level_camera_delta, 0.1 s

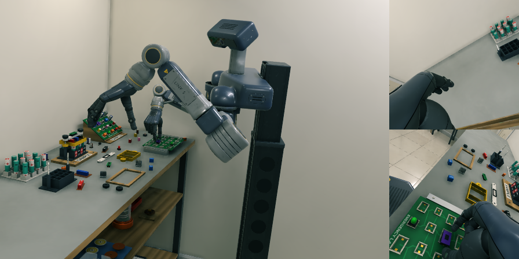R -134 595 2001, 18 98 0, -34 6 -94, 19, tips 16 24 125, 16 71 125, 6 45 63, -10 43 56, -22 41 51. L -208 320 1172, 0 100 0, 100 0 -5, 96, tips 15 12 123, 21 -106 124, 4 -106 125, -13 -107 122, -28 -104 102. Base. Camera 650, 2 26 97, 100 -9 0

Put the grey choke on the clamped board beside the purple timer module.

R491490523500527502501t500498500i499500500m500498506r500498507l501497504 L500500500500500500500 B500500500
